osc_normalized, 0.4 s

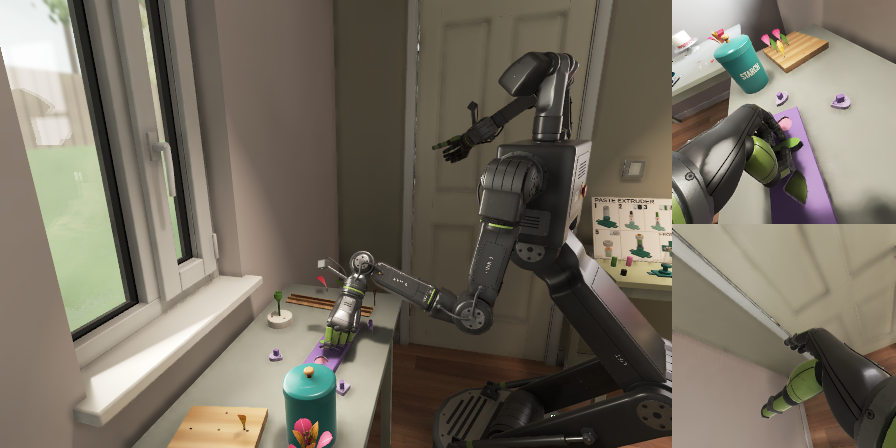R 434 -288 464, 93 14 -35, 5 -97 -25, 96, tips 15 -12 123, 21 106 124, 4 106 125, -13 107 122, -28 104 102. L 366 475 27, 25 13 -96, 44 -90 -1, 2, tips 18 -34 106, 18 -58 108, 7 -43 69, -10 -41 62, -21 -39 56. Base. Camera -188 1086 577, 62 -73 -27, -77 -64 -2

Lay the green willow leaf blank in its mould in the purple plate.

[0.000, 0.000, 0.000, 0.000, 0.000, 0.000, -1.00, 0.000, 0.000, 0.000, 0.000, 0.000, 0.000, 0.000, 0.000, 0.000, 0.000, 0.000, 0.000, 0.000, 0.000, 0.000, 0.001, -0.008, -0.069, 0.010, 0.000, -0.100, 1.00, 0.000, 0.000, 0.000, 0.000, 0.000, 0.000, 0.000, 0.000, 0.000, 0.000, 0.000, 0.000, 0.000, 0.000, 0.000, 0.000, 0.000, 0.000]
